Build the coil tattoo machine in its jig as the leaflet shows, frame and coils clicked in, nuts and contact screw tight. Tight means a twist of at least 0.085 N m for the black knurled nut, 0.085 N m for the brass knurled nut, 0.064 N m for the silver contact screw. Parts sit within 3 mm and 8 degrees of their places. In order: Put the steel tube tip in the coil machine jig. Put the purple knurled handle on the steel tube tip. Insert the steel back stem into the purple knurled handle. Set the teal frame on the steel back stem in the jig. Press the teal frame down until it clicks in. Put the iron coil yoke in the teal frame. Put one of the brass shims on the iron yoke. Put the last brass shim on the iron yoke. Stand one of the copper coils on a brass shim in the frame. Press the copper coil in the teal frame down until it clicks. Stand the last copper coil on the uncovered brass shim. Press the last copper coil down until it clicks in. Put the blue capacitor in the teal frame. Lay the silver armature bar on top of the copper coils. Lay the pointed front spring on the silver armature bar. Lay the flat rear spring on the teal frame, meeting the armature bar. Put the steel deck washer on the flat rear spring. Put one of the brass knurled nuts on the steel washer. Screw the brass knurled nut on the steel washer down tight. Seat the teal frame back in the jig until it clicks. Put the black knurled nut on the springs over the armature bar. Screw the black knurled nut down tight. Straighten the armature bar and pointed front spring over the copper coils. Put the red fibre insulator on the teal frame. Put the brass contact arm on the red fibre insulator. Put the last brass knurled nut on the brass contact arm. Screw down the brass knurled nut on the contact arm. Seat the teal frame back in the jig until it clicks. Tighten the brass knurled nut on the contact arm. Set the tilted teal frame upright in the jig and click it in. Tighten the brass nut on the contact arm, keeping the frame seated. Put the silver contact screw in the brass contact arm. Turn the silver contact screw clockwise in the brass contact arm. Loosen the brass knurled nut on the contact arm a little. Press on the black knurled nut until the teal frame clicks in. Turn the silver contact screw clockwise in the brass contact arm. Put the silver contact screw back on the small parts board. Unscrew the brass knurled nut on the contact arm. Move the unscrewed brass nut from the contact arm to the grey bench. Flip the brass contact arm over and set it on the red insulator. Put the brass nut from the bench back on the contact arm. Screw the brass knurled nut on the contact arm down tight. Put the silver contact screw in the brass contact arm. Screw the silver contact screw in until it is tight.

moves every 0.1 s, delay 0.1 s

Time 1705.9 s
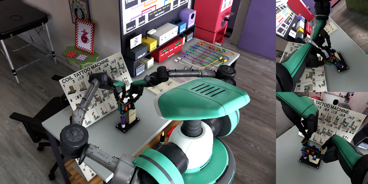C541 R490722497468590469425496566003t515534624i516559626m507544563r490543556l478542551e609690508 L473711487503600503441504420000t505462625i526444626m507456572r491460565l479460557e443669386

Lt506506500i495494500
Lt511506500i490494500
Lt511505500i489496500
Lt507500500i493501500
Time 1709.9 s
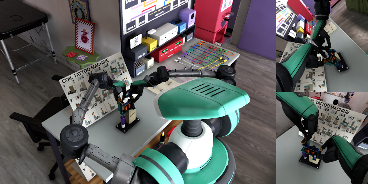C541 R490722497468590469425496566003t515534624i516559626m507544563r490543556l478542551e609690508 L473711487503600503441504420000t503463625i528443625m507456572r491460565l479460557e443669386

Lt512506500i489494500
Lt511503499i491497500
Lt507498499i495502500
Lt503492499i499508499
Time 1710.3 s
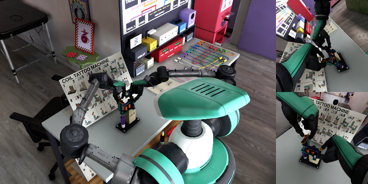C541 R490722497468590469425496566003t515534624i516559626m507544563r490543556l478542551e609690508 L473711487503600503440504420007t515468625i517437625m507456572r491460565l479460557e443669386

Lt501489498i501511498
Lt498490498i501510498
L500500500
Lt497491498i502509498
Lt497490498i503509497
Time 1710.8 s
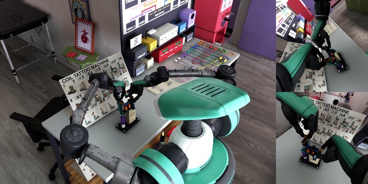C541 R490722497468590469425496566003t515534624i516559626m507544563r490543556l478542551e609690508 L474711487503600503440504420002t515465625i516441626m507456572r491460565l479460557e443669386

Lt497489498i504509497
Li503509497
Lt498488497i503510497
Lt499488497
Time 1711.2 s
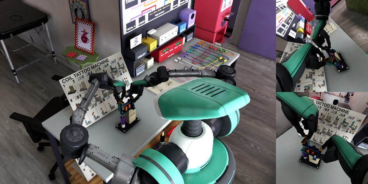C541 R490722497468590469425496566003t515534624i516559626m507544563r490543556l478542551e609690508 L474711487503600503441504420000t511464626i521443626m507456572r491460565l479460557e443669386

Lt500488498i501510497
Lt496497500i502501500
Lt495499500i504499500
Lt495500499i504498500
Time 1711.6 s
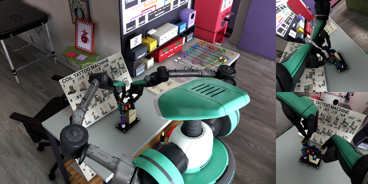C541 R490722497468590469425496566003t515534624i516559626m507544563r490543556l478542551e609690508 L473711487503600503441504420000t507463626i525445626m507456572r491460565l479460557e443669386

Lt498503499i501496500
Lt504506500i495494500
Lt510507500i490493500
Lt512505500i489495500
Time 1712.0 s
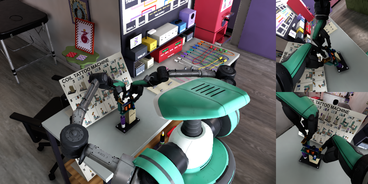C541 R490722497468590469425496566003t515534624i516559626m507544563r490543556l478542551e609690508 L473711487503600503441504420002t504465625i526441626m507456572r491460565l479460557e443669386

Lt509500500i493500500
Lt504495499i497506499
Lt502490498i501511498
Lt500489498i501511498
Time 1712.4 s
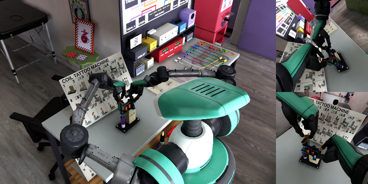C541 R490722497468590469425496566003t515534624i516559626m507544563r490543556l478542551e609690508 L473711487503600503440504420005t516467625i515438625m507456572r491460565l479460557e443669386

Lt498490498
Li502509498
Lt498490497i503509497
Lt498490497i504509497
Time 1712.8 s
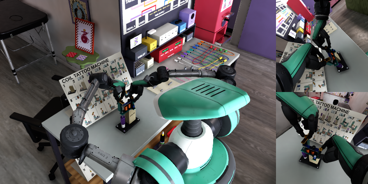C541 R490722497468590469425496566003t515534624i516559626m507544563r490543556l478542551e609690508 L473711487503600503440504420002t514465625i516441626m507456572r491460565l479460557e443669386

Lt498489498i504510497
Lt497488498i503510497
Li502510497
Lt499487498i501510497
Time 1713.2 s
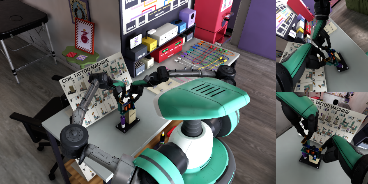C541 R490722497468590469425496566003t515534624i516559626m507544563r490543556l478542551e609690508 L473711487503600503441504420000t511464626i522443626m507456572r491460565l479460557e443669386

hold
Lt495498499i503500500
Lt494500499i505497500
Lt495501499i503496500
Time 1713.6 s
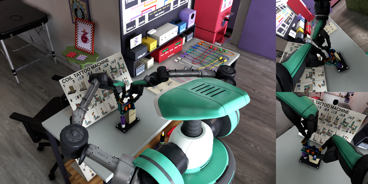C541 R490722497468590469425496566003t515534624i516559626m507544563r490543556l478542551e609690508 L473711487503600503441504420000t506463626i525445626m507456572r491460565l479460557e443669386

Lt501504500i498494500
Lt508507500i492494500
Lt512506500i489495500
Lt510503500i491498500
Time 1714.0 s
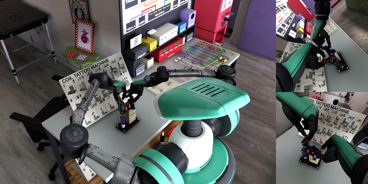C541 R490722497468590469425496566003t515534624i516559626m507544563r490543556l478542551e609690508 L473711487503600503440504420007t511468625i520437625m507456572r491460565l479460557e443669386

Lt506497499i496503499
Lt502491499i499509499
Lt501488498i501511498
Rt503518494 Lt498490498i501509498
